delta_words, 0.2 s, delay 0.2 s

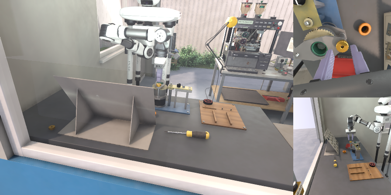R 83 322 927, 0 100 0, -23 0 -97, 33. Base. Camera 517, 2 43 90, 100 -4 0

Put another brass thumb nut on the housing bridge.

R right 0 B511490500
